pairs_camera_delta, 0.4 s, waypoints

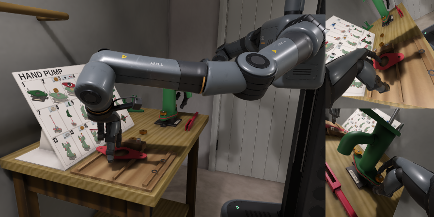R 62 -18 1110, -20 98 10, -97 -18 -17, 22, tips 17 21 123, 26 75 126, 6 44 75, -13 40 67. L -137 111 661, -2 97 26, 8 26 -96, 49, tips 17 -2 124, 28 -91 125, 6 -44 75, -13 -40 67. Base. Camera 326, 1 -97 -26

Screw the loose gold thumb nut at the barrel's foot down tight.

R: position x=-1 y=-1 z=+2 rotation rx=+0.1 ry=+0.5 rz=+0.0 grip=-15 thumb thumb_x=+0 thumb_y=+0 thumb_z=+0 index index_x=-1 index_y=-8 index_z=-1 middle middle_x=+0 middle_y=+0 middle_z=+0 ring ring_x=+0 ring_y=+0 ring_z=+0 | L: position x=+1 y=-1 z=+1 rotation rx=-0.1 ry=+0.0 rz=+0.0 thumb thumb_x=+0 thumb_y=+0 thumb_z=+0 index index_x=+1 index_y=+0 index_z=+0 middle middle_x=+0 middle_y=+0 middle_z=+0 ring ring_x=+0 ring_y=+0 ring_z=+0 | base forward=+0 left=+0 turn_left=+0.0
